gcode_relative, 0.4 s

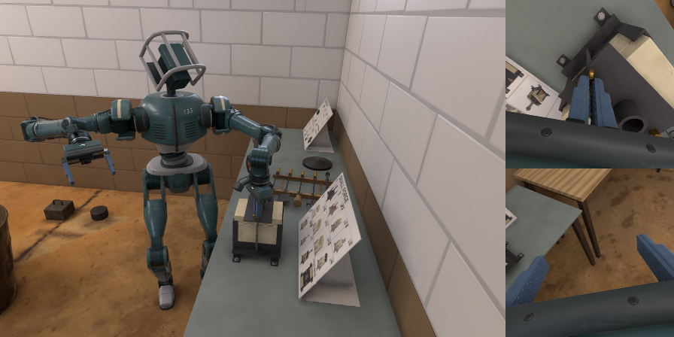R 486 -273 349, 79 30 -54, 36 -93 0, 110. L 595 244 201, -2 0 -100, -99 -15 2, 5. Base. Camera 1485 -29 826, -86 24 -44, 26 97 2

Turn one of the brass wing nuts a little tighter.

T2 G91 G1 X0.0 Y0.0 Z0.0 A0.0 B0.0 C-0.5 S19.7
